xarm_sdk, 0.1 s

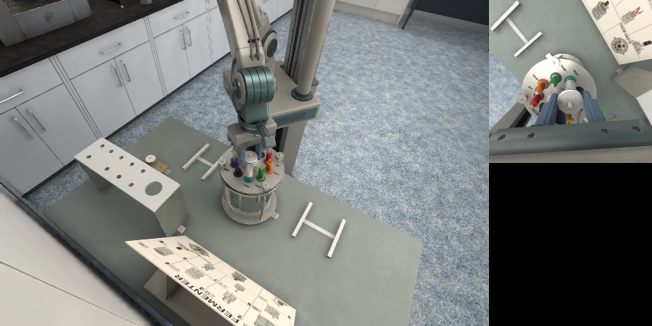R 280 453 323, 0 0 -100, 100 8 0, 40. Base. Camera 471 856 840, -25 -58 -77, -93 37 3
arm.set_servo_cartesian([279.6, 452.5, 322.7, -180.0, 0.1, 94.5])
arm.set_gripper_position(312)
base.move(0.0, 0.0, 0.0)

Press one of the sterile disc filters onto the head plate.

arm.set_servo_cartesian([280.3, 451.4, 314.6, -180.0, 0.1, 94.5])
arm.set_gripper_position(9)
base.move(0.3, 0.0, 0.0)
